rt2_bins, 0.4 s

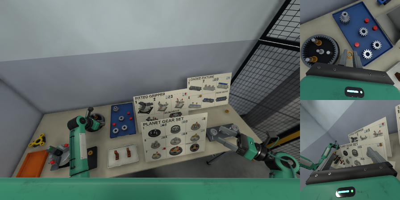R 364 -342 329, 61 79 -10, 69 -58 -43, 110. L 555 358 105, 51 -27 -82, -47 -88 -1, 18. Base. Camera 131 -1 833, 67 0 -75, 0 -100 0

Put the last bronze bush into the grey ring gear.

0 128 129 128 128 128 128 0 131 188 127 129 128 143 254 128 128 128
